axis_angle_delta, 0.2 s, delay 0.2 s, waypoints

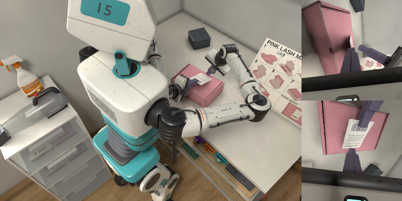R 538 -42 125, 15 42 -90, -4 91 42, 0. L 443 -27 121, 91 4 -42, 42 2 91, 0. Base. Camera -260 -551 1081, 37 50 -78, 72 -69 -9

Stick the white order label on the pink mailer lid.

right position: -0.2 2.2 -3.1; rotation: -0.58 0.81 -0.07 0.5; gripper: 0.0
left position: -0.6 -0.1 -2.7; rotation: 0.30 0.54 -0.79 0.9; gripper: 0.0
base: 0.0 0.0 0.0
